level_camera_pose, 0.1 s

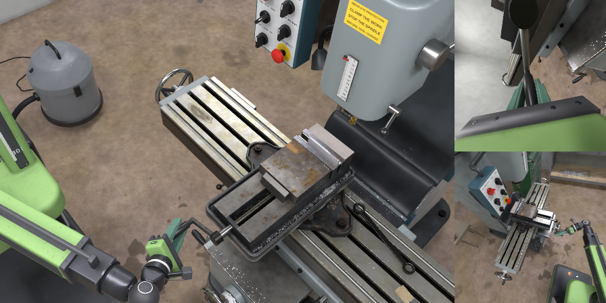R -122 1146 602, 24 37 90, 36 83 -43, 25. Camera 2047, 1 80 60, 100 -1 0
R470787401524537590536583457025

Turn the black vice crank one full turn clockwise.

R468777403527522594525592471020
